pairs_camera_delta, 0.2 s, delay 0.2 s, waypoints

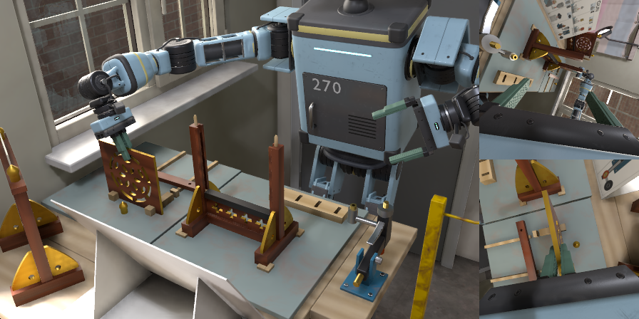R -311 -13 1365, 37 90 24, -56 43 -71, 8. L 333 -50 1105, -89 31 34, -43 -82 -37, 110. Base. Camera 824, -5 -87 -49

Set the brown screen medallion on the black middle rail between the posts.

R: position x=+0 y=-9 z=-5 grip=-8 | L: rotation rx=-0.1 ry=+0.0 rz=+0.4 | base forward=+0 left=+0 turn_left=+0.0
